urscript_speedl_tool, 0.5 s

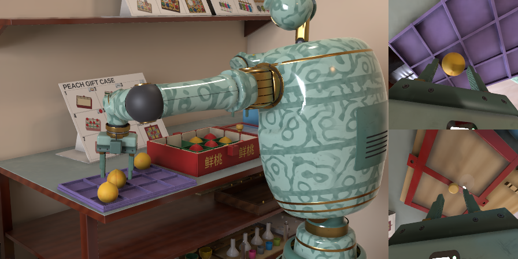R 190 425 2141, 0 100 0, 100 0 -2, 46. L -225 472 1473, -6 100 6, 100 6 1, 68. Base. Camera 523, 0 22 97, 100 0 0

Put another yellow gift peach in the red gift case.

speedl(in_tool([0.000, 0.000, 0.000, 0.00, 0.00, 0.00]), a=5) # right
rq_move(148) # right
speedl(in_tool([0.001, 0.001, 0.000, 0.00, 0.00, 0.00]), a=5) # left
rq_move(149) # left
set_base([0.000, 0.000, 0.000])
